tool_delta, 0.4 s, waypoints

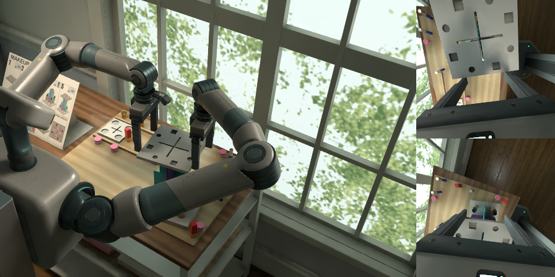R 32 1073 1199, 0 100 1, -37 0 -93, 111. L -165 1072 1277, 0 100 0, -37 0 -93, 110. Base. Camera 1372, 3 64 77, 100 -5 0

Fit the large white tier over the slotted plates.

R489501508500495500499 L512502508500506500499 B500499500
